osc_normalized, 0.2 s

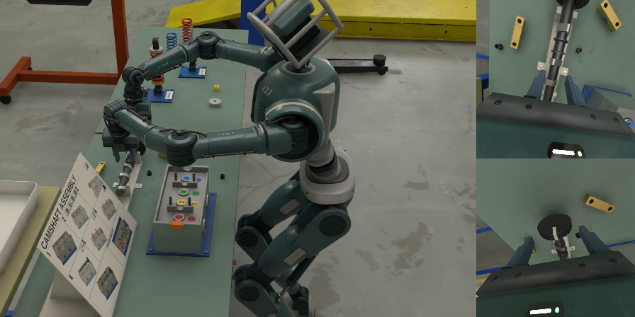R 573 -129 97, 0 26 -97, -100 0 0, 88. L 571 44 115, 0 -26 -97, -100 -1 0, 38. Base. Camera 154 1717 1229, 2 -84 -55, -100 -4 2

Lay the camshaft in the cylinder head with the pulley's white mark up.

[0.000, 0.000, 0.000, 0.000, 0.000, 0.000, -0.60, 0.005, -0.005, -0.065, -0.003, 0.011, -0.023, 0.30, 0.000, 0.000, 0.000]
